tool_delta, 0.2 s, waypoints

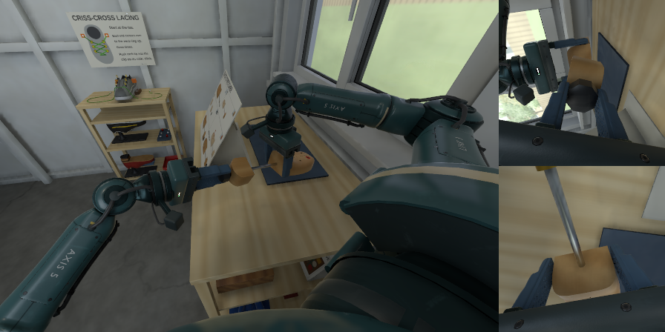R 78 345 429, 4 100 3, -54 -1 84, 69. L -64 302 339, 82 22 52, -37 91 20, 32. Base. Head -39 39. Camera 1229, 0 63 78, 100 0 0

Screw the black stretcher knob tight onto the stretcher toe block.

R500500498500500499490 L500500500500501503516 B500500500
